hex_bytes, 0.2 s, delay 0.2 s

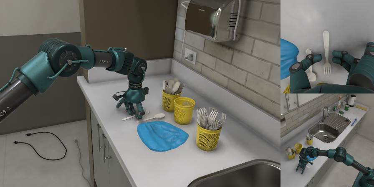R -7 609 1034, 0 100 1, -53 0 85, 27, tips 0 -24 128, 35 102 129, 12 21 131, -12 21 131, -35 102 129. Camera 615, 1 43 90, 100 -3 0

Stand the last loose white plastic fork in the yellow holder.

70A7F681F7FF7DE7F1C8F800800800800800800800800800800800800800800800
